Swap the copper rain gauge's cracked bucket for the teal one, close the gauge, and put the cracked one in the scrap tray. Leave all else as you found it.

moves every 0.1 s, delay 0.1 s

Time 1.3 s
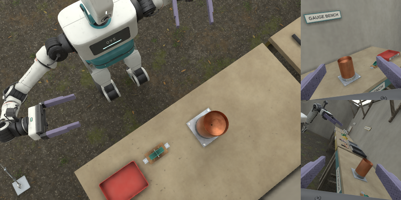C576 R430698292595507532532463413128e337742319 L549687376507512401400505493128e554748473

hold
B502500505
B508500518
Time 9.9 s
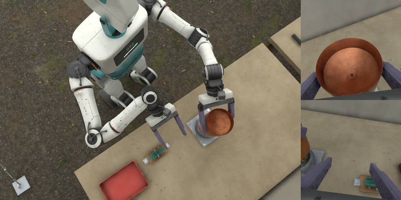C576 R530740261543562434416500445096e444727265 L576727272518562424403500477115e564730385

L500483501
L500491500
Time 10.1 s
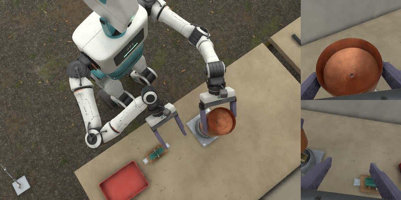C576 R530740261543562434416500445096e444727265 L576722272518562423403500477115e564726384

hold
hold
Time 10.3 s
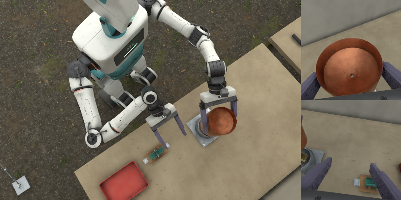C576 R530740261543562434417500445096e444727265 L576721272518562424403500477115e563724384

hold
L506499505
R501500501 L514499510
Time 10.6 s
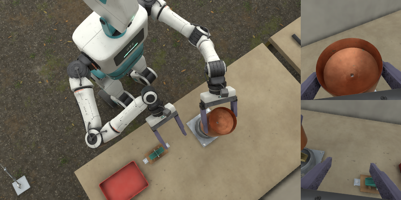C576 R530740261543562434417500445096e444727265 L576721272518562423403500477115e563724384

R507500505e505493501 L522499516
R514501510e512486503 L529499521
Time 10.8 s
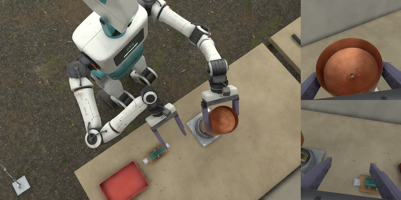C576 R530740261543562434417500445096e444727266 L579721274518562423403500477115e565725386

R524502516e520481506 L535499525
R531503521 L538500527
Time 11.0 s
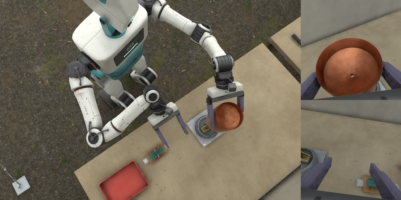C576 R533741263543562434416500445096e446724266 L585721278518561423403500477115e567725389

R537503525e532473516 L538499527
R540504528501499500500e534464521 L538499527
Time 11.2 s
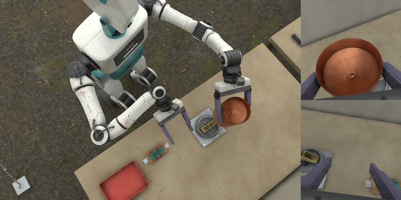C576 R540741267543562434416500445096e453721269 L594721284518562423403500477115e569726394

R540502527e534474524 L539498528
R540504527e534489526 L538499527
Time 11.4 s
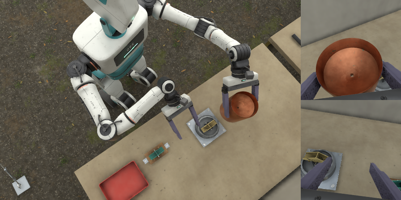C576 R549742273543562434416500445096e461713273 L603721290518562423403500477115e571726398

R536504525 L533499523
R531502521 L528499520
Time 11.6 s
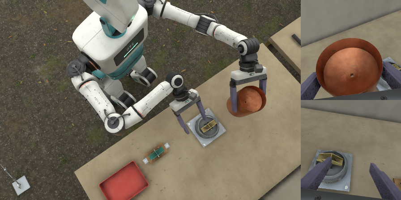C576 R559743278543562435417500445096e469710279 L612721296518562423403500477115e573725401

R523501516 L520498515
R515502511 L513498510
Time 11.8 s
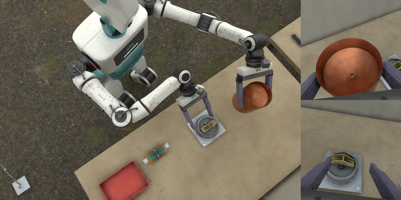C576 R566744283543562435416500445096e475710285 L618721300518562423403500477115e574724404

R506501505 L506498504
R501500501
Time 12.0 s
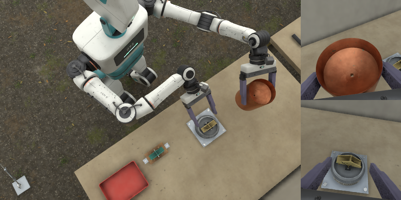C576 R569744286543562435417500445096e478710288 L621721302518562423403500477115e574723404

L499499500
hold
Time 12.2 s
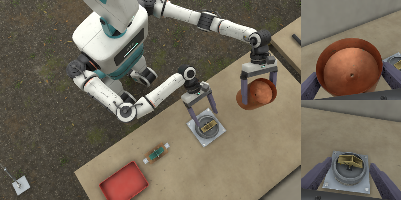C576 R570744286543562435417500445096e478710288 L622721303518562423403500477115e574723404

R500500499
R502503496501500498500
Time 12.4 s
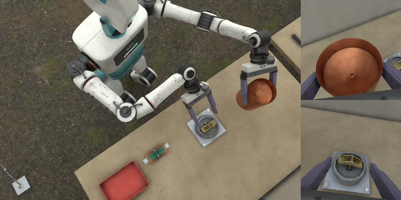C576 R570744286544562435417500445096e478710288 L622721303518562423403500477115e574723404

R503506493503500495500
R505509490505500493500
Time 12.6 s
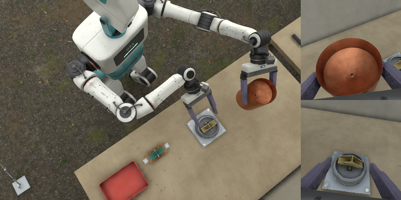C576 R570745285544562435417502445096e478711287 L622721303518562423403500477115e574723405

R507511487505500492500
R508514487504500494500
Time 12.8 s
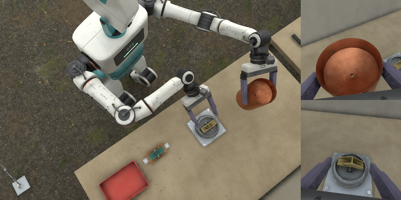C576 R571747283548562438417508445096e476713285 L622721303518562423403500477115e574723405

R508514488503500496500
R507512491
